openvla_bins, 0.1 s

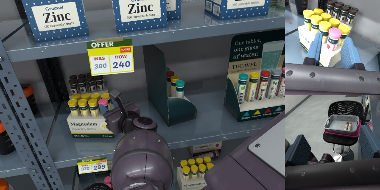R 561 5 604, -90 34 -27, -42 -49 77, 94. L -105 40 707, -61 -35 71, 78 -40 48, 37. Camera 555, -8 -85 -52

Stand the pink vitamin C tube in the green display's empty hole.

128 128 128 128 128 128 255 129 128 129 128 128 128 100
